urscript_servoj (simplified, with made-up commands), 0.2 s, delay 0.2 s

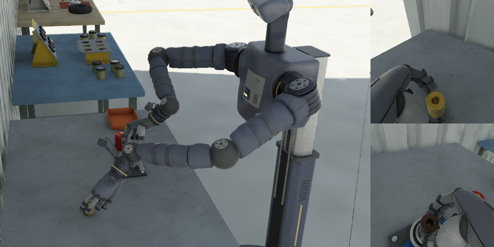R joints 82 40 -107 119 31 -90 155, 537 -162 89, 39 26 -88, 54 -84 0, 27, tips 15 27 124, 24 69 125, 6 68 125, -10 40 62, -21 39 56. L joints 66 12 -81 57 21 -64 125, 753 87 38, 43 -32 -85, -60 -80 0, 50, tips 15 -15 124, 24 -79 125, 6 -80 125, -10 -40 66, -22 -39 59. Torso joints 746. Base. Camera 1007 1441 962, -36 -83 -42, -92 38 4
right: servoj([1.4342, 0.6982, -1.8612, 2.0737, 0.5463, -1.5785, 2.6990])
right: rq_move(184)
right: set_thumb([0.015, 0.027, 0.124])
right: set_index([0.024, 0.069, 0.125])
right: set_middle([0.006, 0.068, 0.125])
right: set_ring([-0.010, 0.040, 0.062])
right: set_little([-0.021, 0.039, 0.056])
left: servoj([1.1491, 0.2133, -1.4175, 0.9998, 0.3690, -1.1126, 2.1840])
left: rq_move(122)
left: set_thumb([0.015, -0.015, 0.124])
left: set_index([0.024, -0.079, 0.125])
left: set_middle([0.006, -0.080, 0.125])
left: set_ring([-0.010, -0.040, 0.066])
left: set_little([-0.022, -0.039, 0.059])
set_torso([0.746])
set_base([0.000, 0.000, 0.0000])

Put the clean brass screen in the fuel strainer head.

right: servoj([1.4429, 0.7020, -1.8523, 2.0813, 0.5573, -1.5857, 2.6916])
right: rq_move(223)
right: set_thumb([0.017, 0.042, 0.120])
right: set_index([0.023, 0.060, 0.123])
right: set_middle([0.006, 0.061, 0.122])
right: set_ring([-0.010, 0.040, 0.059])
right: set_little([-0.021, 0.039, 0.054])
left: rq_move(170)
left: set_thumb([0.015, -0.027, 0.124])
left: set_index([0.024, -0.067, 0.125])
left: set_middle([0.006, -0.068, 0.125])
left: set_ring([-0.010, -0.040, 0.067])
